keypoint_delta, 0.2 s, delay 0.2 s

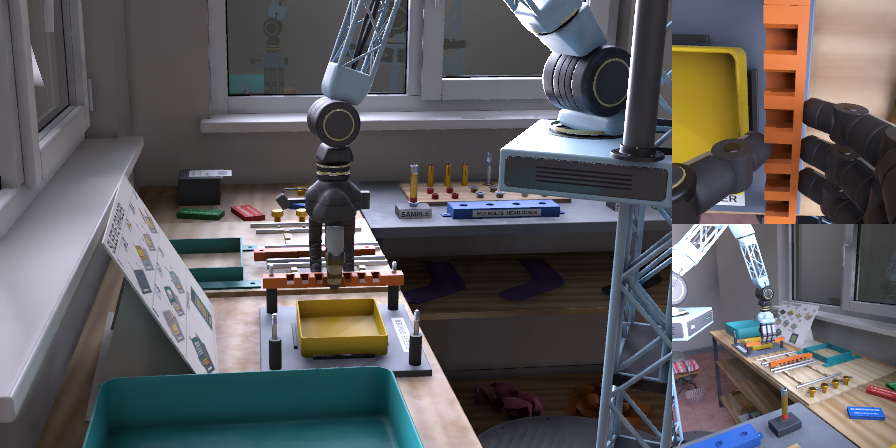R -2 543 1568, 0 100 -2, -7 2 100, 19, tips 0 -22 175, 30 20 177, 0 21 178, -30 21 178. Base. Camera 627, 0 28 96, 100 0 0

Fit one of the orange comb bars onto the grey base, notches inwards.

R500500500500500497500499506t500498500i500503500m500502500r500503500
